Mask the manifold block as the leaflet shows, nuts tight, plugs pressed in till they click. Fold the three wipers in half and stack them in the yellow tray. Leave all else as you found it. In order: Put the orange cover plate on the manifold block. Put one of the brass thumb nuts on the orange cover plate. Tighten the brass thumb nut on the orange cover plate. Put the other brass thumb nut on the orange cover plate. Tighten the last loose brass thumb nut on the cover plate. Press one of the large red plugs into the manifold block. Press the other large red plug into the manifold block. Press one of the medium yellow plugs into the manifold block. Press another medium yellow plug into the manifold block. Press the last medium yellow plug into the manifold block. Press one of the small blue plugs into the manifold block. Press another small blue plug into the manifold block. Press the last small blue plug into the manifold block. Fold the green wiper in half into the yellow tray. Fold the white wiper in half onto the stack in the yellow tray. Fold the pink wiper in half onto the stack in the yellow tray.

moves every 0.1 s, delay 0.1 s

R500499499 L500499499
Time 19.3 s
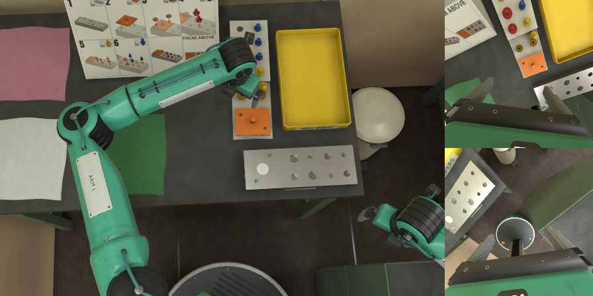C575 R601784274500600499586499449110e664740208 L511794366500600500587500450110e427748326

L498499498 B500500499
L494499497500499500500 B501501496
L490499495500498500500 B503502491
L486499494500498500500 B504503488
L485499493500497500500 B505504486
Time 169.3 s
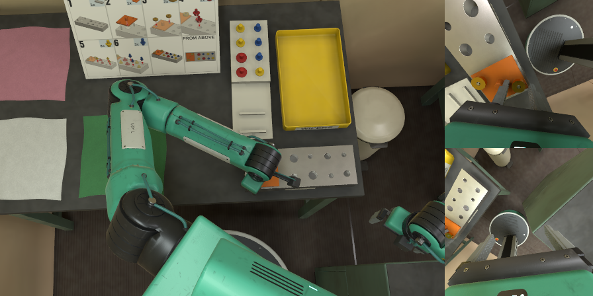C575 R607783272500600499582499443110e666738202 L527827314500600499445499416042e444779353

hold
L499499499500500500494
hold
L500499500500500500494
hold
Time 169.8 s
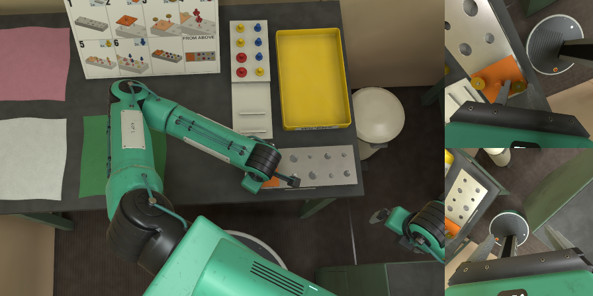C575 R607783272500600499582499443110e666738202 L527827314500600499445499416031e444779353

L499499499500500500494
hold
L499499499500500500494
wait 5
L499500499500506500500
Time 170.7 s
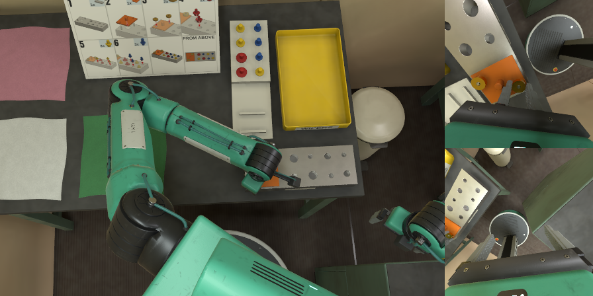C575 R607783272500600499582499443110e666738202 L527827314500600499445499416029e444779353

L499500499500522500500
L499499499500535500500
L499499499500538499500
L499499499500539499500
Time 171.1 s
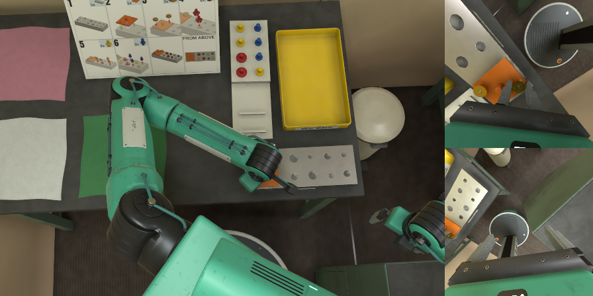C575 R607783272500600499582499443110e666738202 L527827314499600499419499442028e445775356

L499499500500539500500
L499499500500539500500
L499499500500539500500
L499499499500540500500
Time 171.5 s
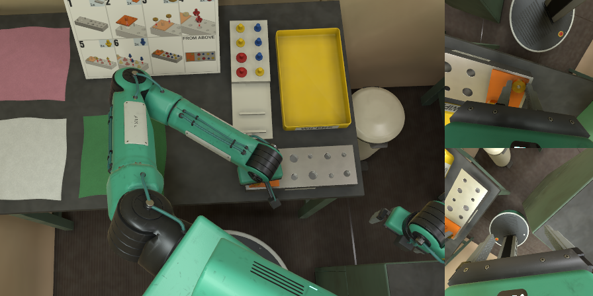C575 R607783272500600499582499443110e666738202 L527827314499600500400499497029e447770359

L499500499500539500504
L499500500500539500500
L499499500500540500500
L499499499500488500504
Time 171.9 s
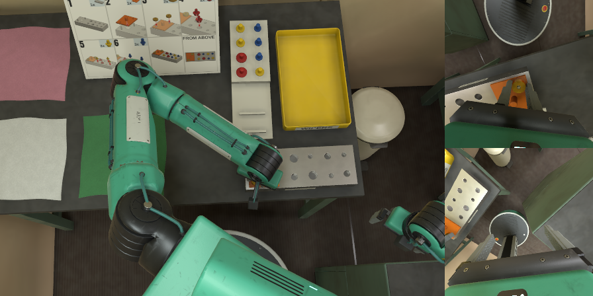C575 R607783272500600499582499443110e666738202 L527827314499600500416499554030e449765362

hold
hold
hold
hold
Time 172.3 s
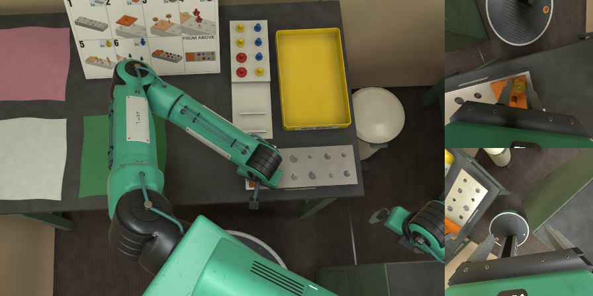C575 R607783272500600499582499443110e666738202 L527827314499600500407499538029e448767360

L499499499500500500514
hold
hold
hold
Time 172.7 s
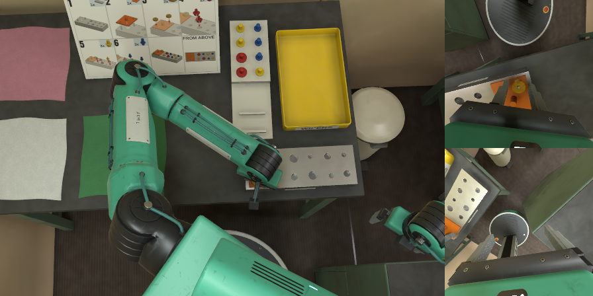C575 R607783272500600499582499443110e666738202 L527827314499600500407499538043e448767360

hold
L500500500500493500500
L500500500500475500500
L499499499500460500500
L499499499500455500500
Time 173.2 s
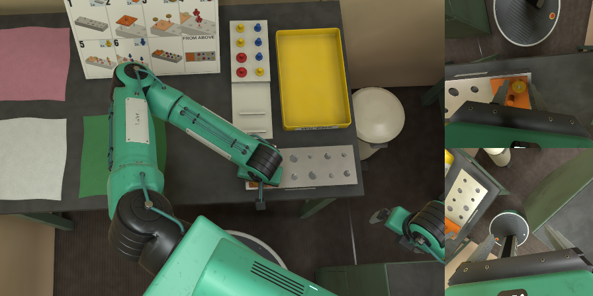C575 R607783272500600499582499443110e666738202 L527827314499600500400499505043e447770359

L498500499500462500500
L499500499500479500500
hold
L500499500
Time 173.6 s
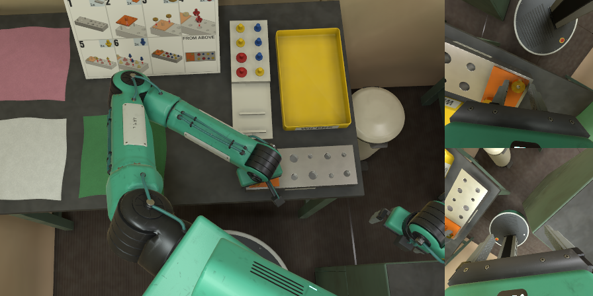C575 R607783272500600499582499443110e666738202 L527827314500600499405499469043e445774357

hold
hold
L499500499500500500460
L499500499500500500460
L499499500500500500465
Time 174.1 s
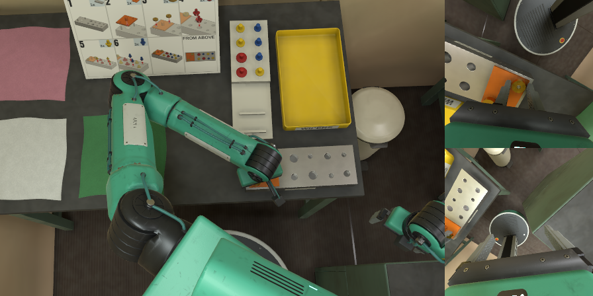C575 R607783272500600499582499443110e666738202 L527827314499600499405499469029e446774357

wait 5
L499499499
hold
hold
hold
hold
L499499499500502500500
L499499499500506500500
L499499499500510500500
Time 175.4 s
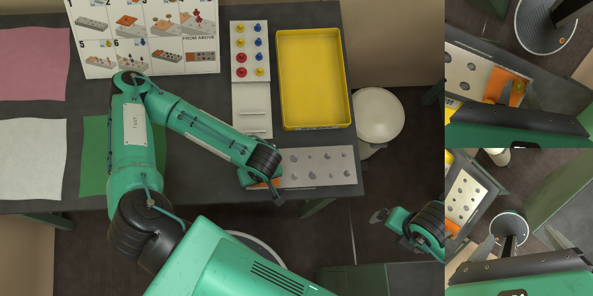C575 R607783272500600499582499443110e666738202 L527827314500600499404499471029e446773357

L499499499500512500500
L499499499500512500500
L499499500500511500500
L499499500500511500500
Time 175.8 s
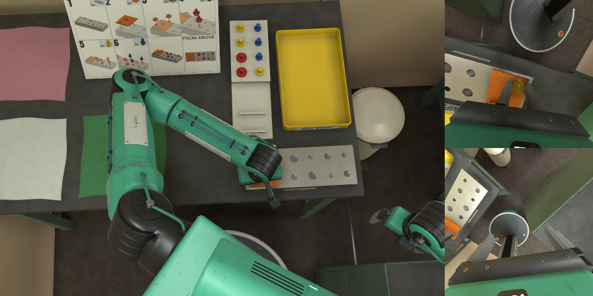C575 R607783272500600499582499443110e666738202 L527827314499600500401499487029e446772358

L499499499500499500500
hold
hold
hold
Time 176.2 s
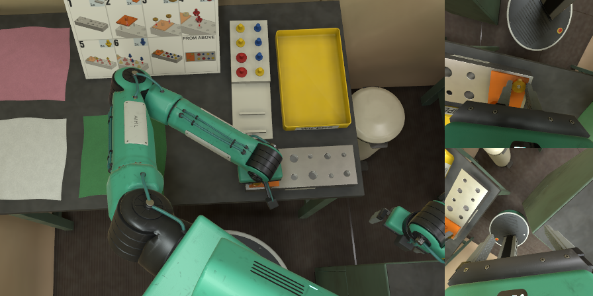C575 R607783272500600499582499443110e666738202 L527827314499600500401499489029e446772358

hold
L499499499500499500514
hold
hold
hold
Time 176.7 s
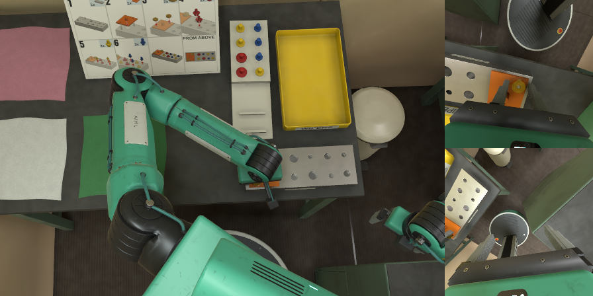C575 R607783272500600499582499443110e666738202 L527827314499600500401499488043e446772358

hold
L500500500
L500501499
L499502499500500499500
L499503500
hold
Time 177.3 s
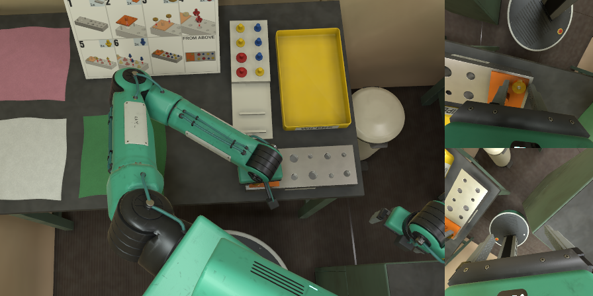C575 R607783272500600499582499443110e666738202 L527828314500600499401500488043e446772357

L500501500
hold
hold
hold
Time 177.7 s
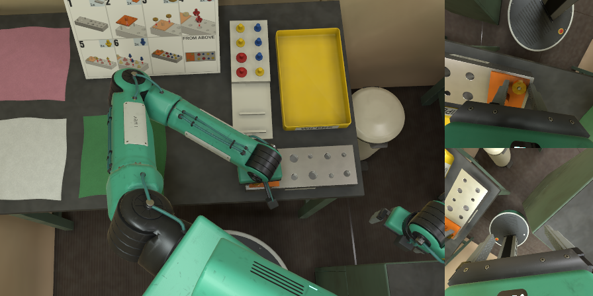C575 R607783272500600499582499443110e666738202 L527829314500600499401500488043e446773357

L499499499501500500460
L499499499501500500460
L499499499500500500461
hold
hold
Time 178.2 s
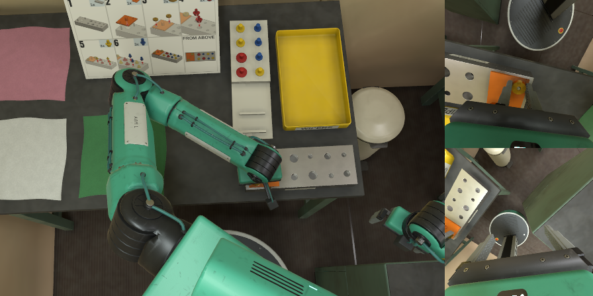C575 R607783272500600499582499443110e666738202 L527829314500600500401500488029e446773357

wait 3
L500499500500503499500
L500499500500506499500
L500499500500506500500
L500499500500506500500
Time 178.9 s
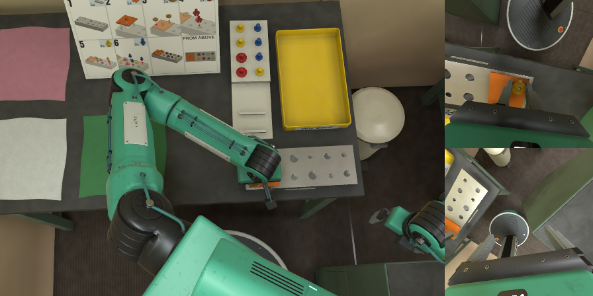C575 R607783272500600499582499443110e666738202 L527829314500600500400500493028e446772358

L500499499500507500500
L500499499501507499500
L500499499501507499500
L500499500500506500500
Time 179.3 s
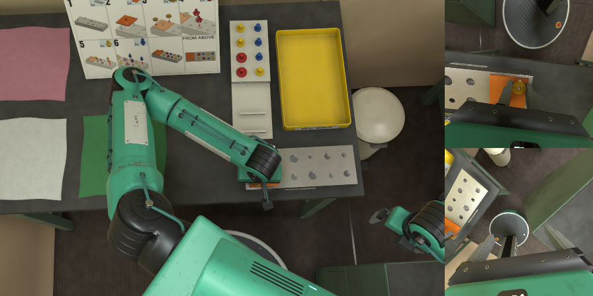C575 R607783272500600499582499443110e666738202 L527829314500600500400500504028e446771358

L500499500500506500500
L500500500500506500500
L500500499500507500500
L500500499500508499500
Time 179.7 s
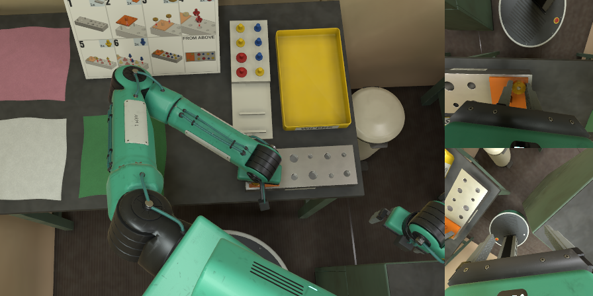C575 R607783272500600499582499443110e666738202 L527829314500600500401500512027e447770359

L500500499500506499500
L500499499500504500500
L500499499500504500500
L500499499500504500500
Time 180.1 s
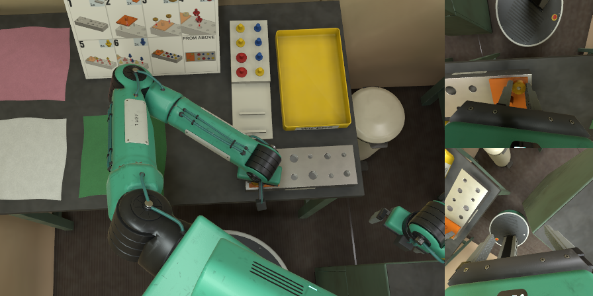C575 R607783272500600499582499443110e666738202 L527829314500600500402500518027e447770359

hold
L500499499500504500500
hold
L500499499500504499500
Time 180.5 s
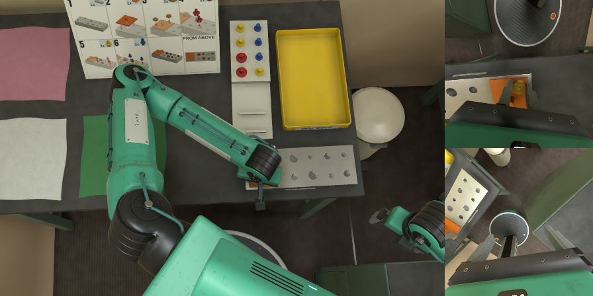C575 R607783272500600499582499443110e666738202 L527829314500600500402500522027e447769359

L500499499500504499500
L500499500500504500500
L500500500500504500500
hold
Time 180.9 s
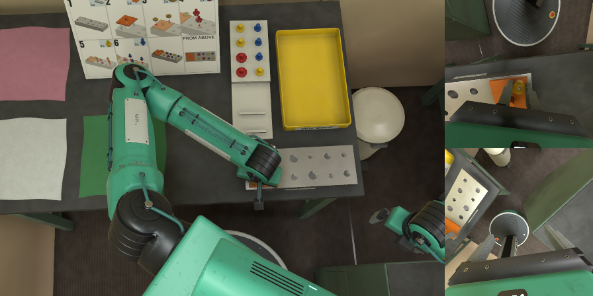C575 R607783272500600499582499443110e666738202 L527829314500600499403500525027e447769359

L500500500501504500500
hold
L500500499500504500500
L500499500500504499500
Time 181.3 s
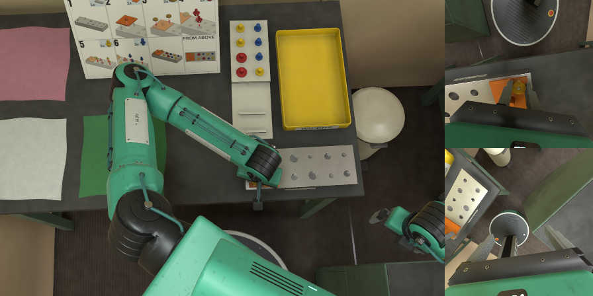C575 R607783272500600499582499443110e666738202 L527829314500600500404500528027e447769360

L500499499500504499500
L500499499500504500500
L500499499500506500500
L500499499500507500500
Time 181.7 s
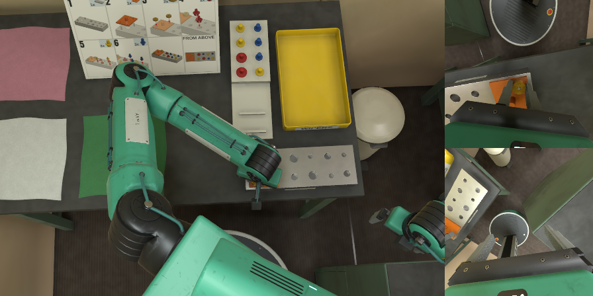C575 R607783272500600499582499443110e666738202 L527829314500600500405500532028e447768360

L500499499500508499500
L500499499500508499500
L500499499500508500500
L500499499500507500500
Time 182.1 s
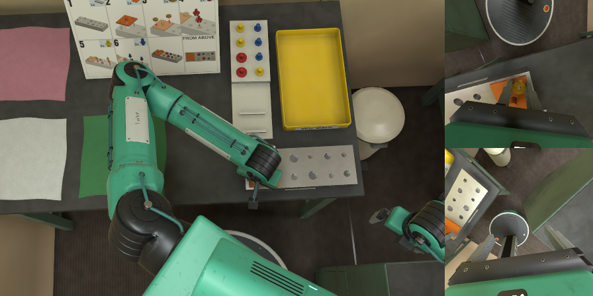C575 R607783272500600499582499443110e666738202 L527829314500600500409500541028e448768360

L500499499500505500500
hold
hold
L500500499500503499500
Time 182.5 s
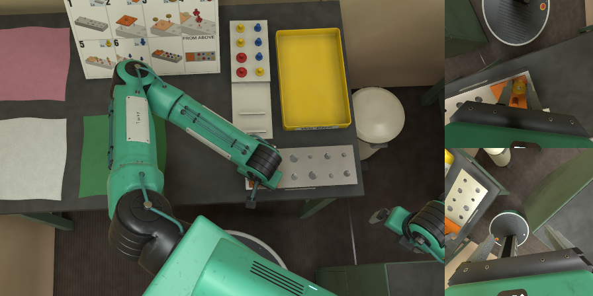C575 R607783272500600499582499443110e666738202 L527829314500600500411500545029e448767360

L500500499500505499500
L499499499500506500500
L499499499500507500500
L500499499500506500500
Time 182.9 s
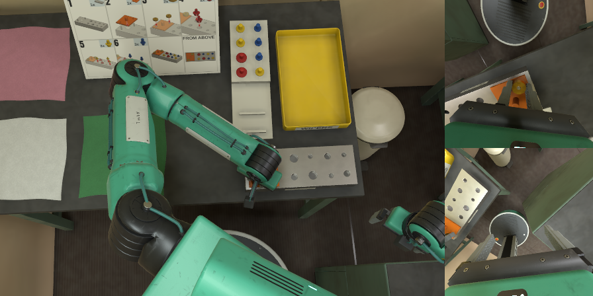C575 R607783272500600499582499443110e666738202 L527829314500600500414500551029e448767361

L500499499500506500500
L500500499500506499500
L500500499500506499500
L499499499500506500500
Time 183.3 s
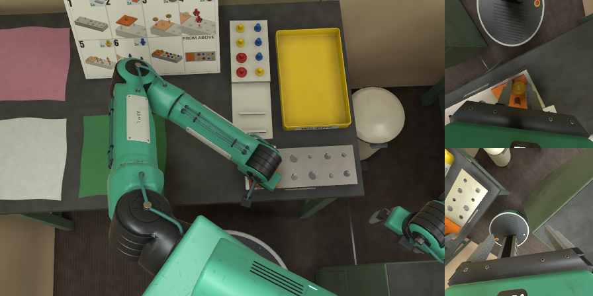C575 R607783272500600499582499443110e666738202 L527829314500600500418500558029e448766361

L499499499500506500500
hold
hold
L500499499500501500510
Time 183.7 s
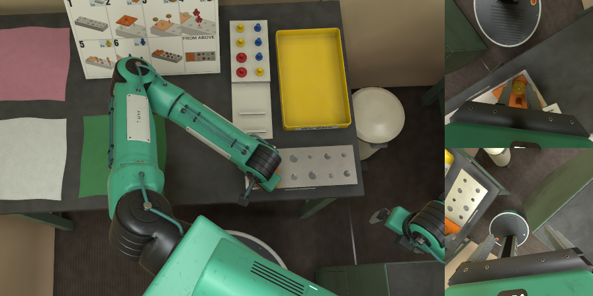C575 R607783272500600499582499443110e666738202 L527829314500600500422500562029e448765361

L500499499500501500509
hold
L499500500
hold
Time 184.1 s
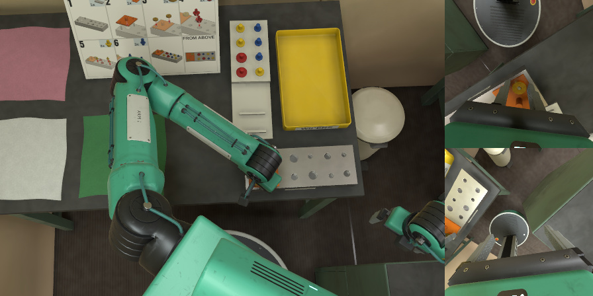C575 R607783272500600499582499443110e666738202 L527829314500600500422500563038e449765361

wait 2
L499497499
L499494499
L499490500
L499486500501499500500
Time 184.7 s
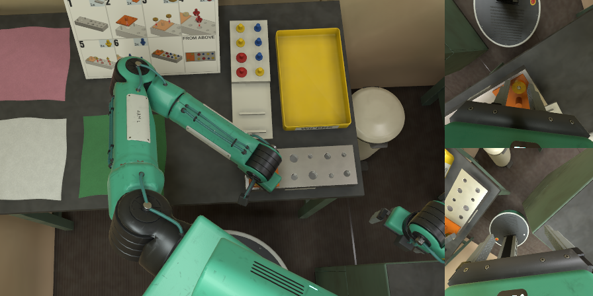C575 R607783272500600499582499443110e666738202 L527827314500600500422500563038e449764362

L499485499
L499486498
L499489499
L499492500
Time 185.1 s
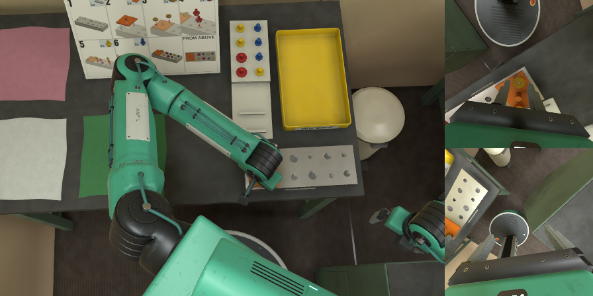C575 R607783272500600499582499443110e666738202 L527821314500600500422500562038e449762363

hold
hold
hold
L499499501500498500490
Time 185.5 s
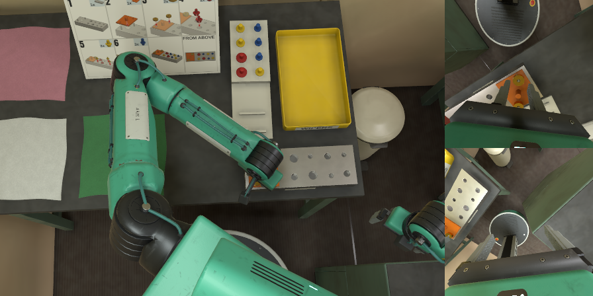C575 R607783272500600499582499443110e666738202 L527820314500600500422500562038e449762363

L499499503500495500500
L498498507500491500500
L498498511500488500500
L497497514500485499500
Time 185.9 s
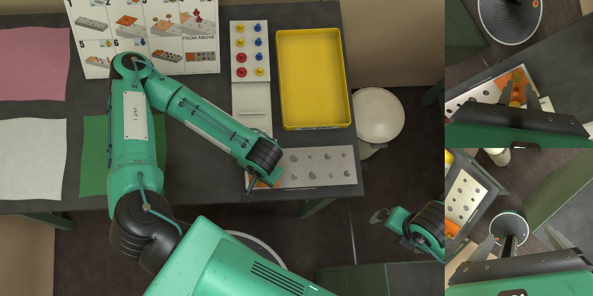C575 R607783272500600499582499443110e666738202 L527819317500600500415500552028e447761363

L497497516500482499500
L497497516500481500500
L498497517500482500500
L498497517500482500500
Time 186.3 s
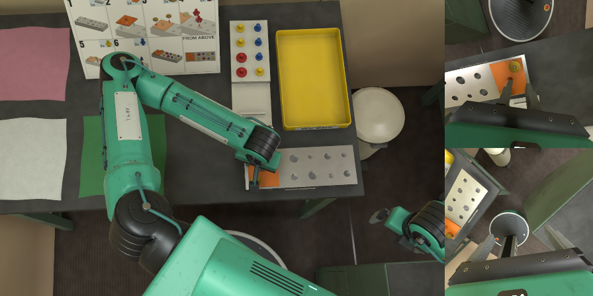C575 R607783272500600499582499443110e666738202 L526818325501600500404500527028e441760362

L497497517500482500500
L497497516500482500500
L497497516500482500500
L497497516500482500500
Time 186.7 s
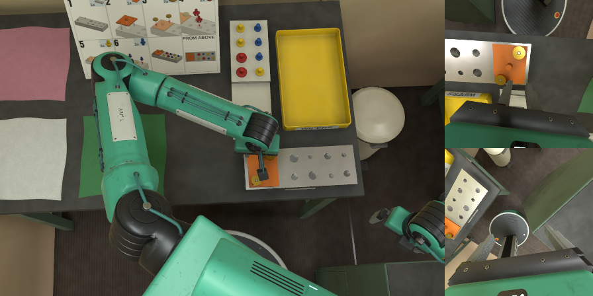C575 R607783272500600499582499443110e666738202 L525817332501600500400501499028e437759361

L497497516500482500500
L498497517500481500500
L498497518500481500500
L497497518500482500500
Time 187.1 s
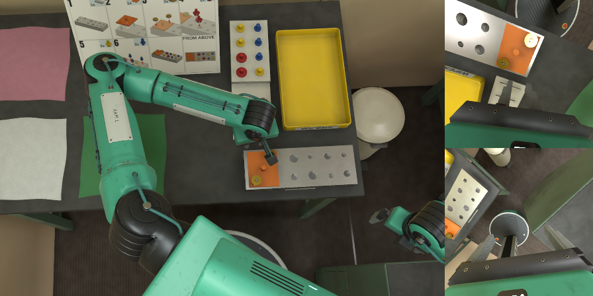C575 R607783272500600499582499443110e666738202 L524816340501600500404501471028e434758361

L497498518500482500500
L497498518500482500500e497495500
L497498519500482500500
L497498519500482500500
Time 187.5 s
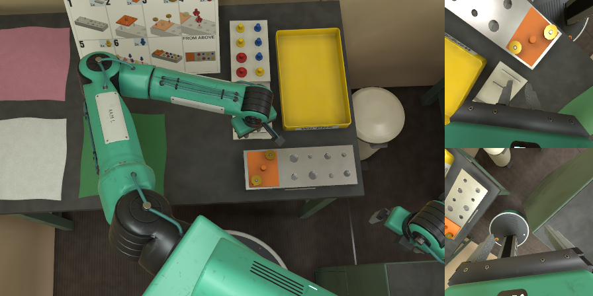C575 R607783272500600499582499443110e666738202 L523815349501600500416500446028e431756360

L497499519500482500500
L498499520500482500500
L498499521500482500500
L497500522501482500500
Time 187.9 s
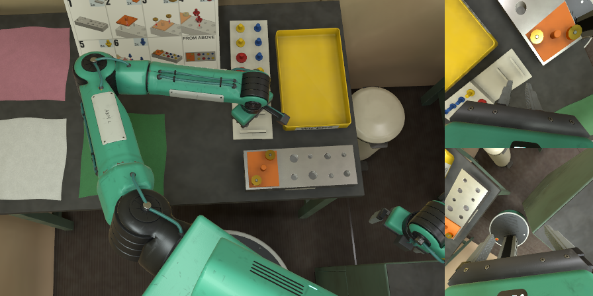C575 R607783272500600499582499443110e666738202 L522815358501600499435500424028e429756360

L497500522501482500500
L496501522500482501500
L496501523500482500500
L497500523500481500500
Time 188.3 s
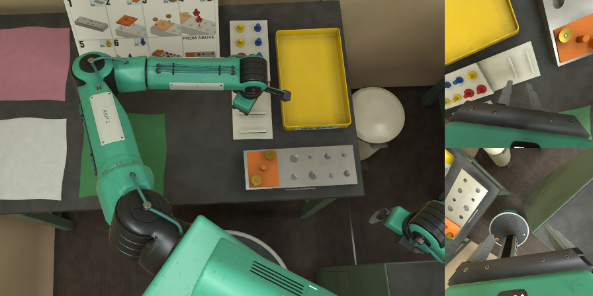C575 R607783272500600499582499443110e666738202 L521816368500600500458500409028e428756360

L497500523500481500500
L497501523500482500500
L497501523501482500500
L497501522501482500500
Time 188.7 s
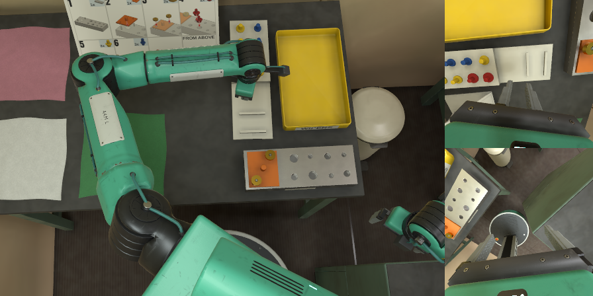C575 R607783272500600499582499443110e666738202 L520817379500600500485500401028e429756360

L497500522500482500500
L497500523500482500500e506498503
L497500523500482500500
L497500523500482500500
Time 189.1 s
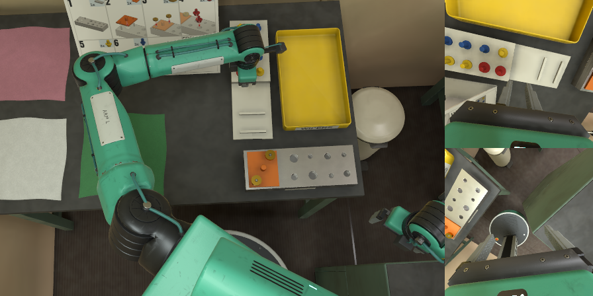C575 R607783272500600499582499443110e666738202 L518817390500600499513499401028e430756360

L497500522500482500500
L498501518501482500500
L498504513501482500500
L498515511500486500500
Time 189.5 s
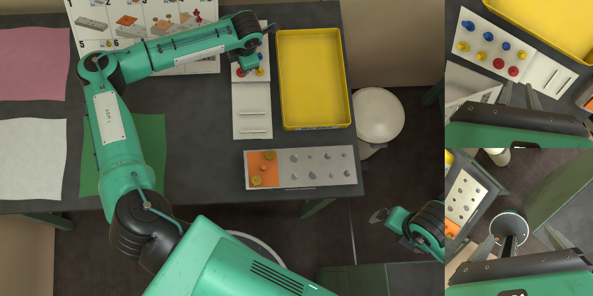C575 R607783272500600499582499443110e666738202 L517818398501600500540500408028e432757361

L499524510500491500500
L499523505500495500500
L499515501501497500500
L500507499501498500500
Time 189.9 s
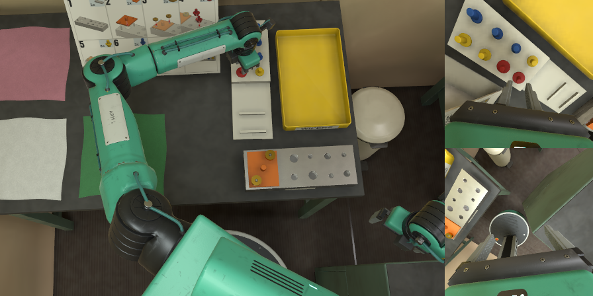C575 R607783272500600499582499443110e666738202 L517828401500600500549499413028e434761360

hold
hold
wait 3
L500498499
hold
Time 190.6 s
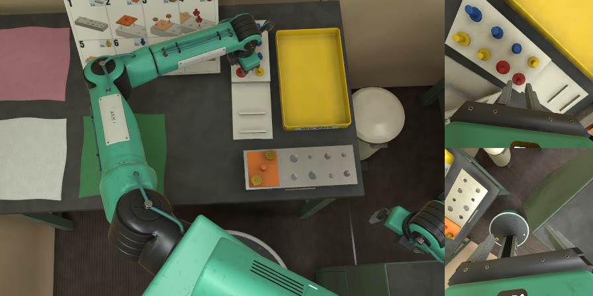C575 R607783272500600499582499443110e666738202 L517828401500600500550500413028e435761360

hold
hold
L500501499
L500503499
L500506499
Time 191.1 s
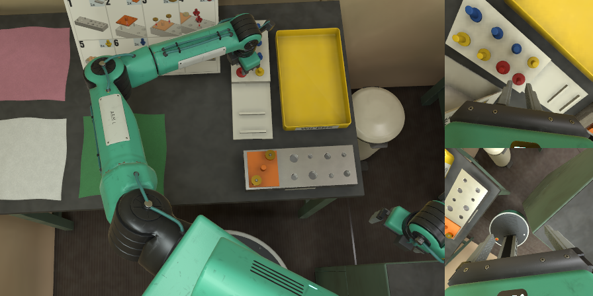C575 R607783272500600499582499443110e666738202 L517829401500600500550500413028e435761360

L500509500
L500511500
L500510499
L500507499
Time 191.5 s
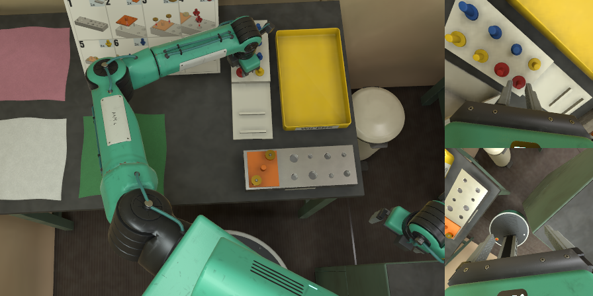C575 R607783272500600499582499443110e666738202 L518833401500600500550500413028e436763359

L500504499
hold
L499500499
hold
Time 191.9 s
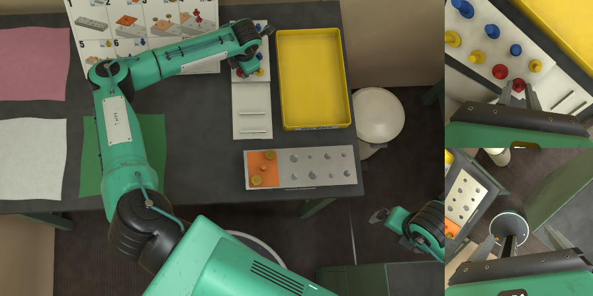C575 R607783272500600499582499443110e666738202 L518835401500600500550500413028e436764359

hold
L500499499500500500472
hold
hold
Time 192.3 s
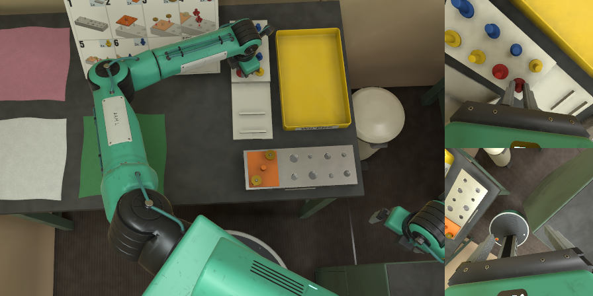C575 R607783272500600499582499443110e666738202 L518835401500600500550500413012e436764359

hold
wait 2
L499493499
L499486499
L499475499e498489504
